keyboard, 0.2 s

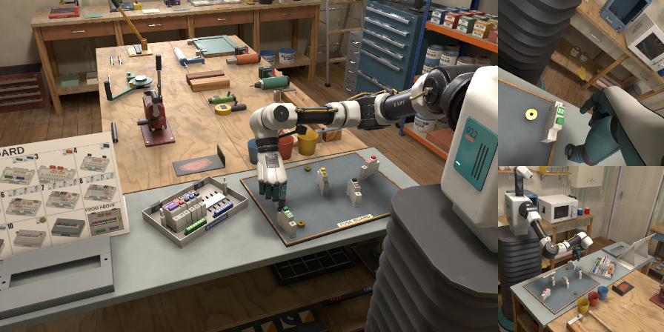R 73 700 935, 0 100 0, 18 0 -98, 37, tips 15 11 124, 15 82 125, 7 43 74, -10 40 66, -21 39 59. Base. Camera 812, 0 53 85, 100 1 0

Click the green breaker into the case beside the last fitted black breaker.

> d17 r1 s6 q10 x1
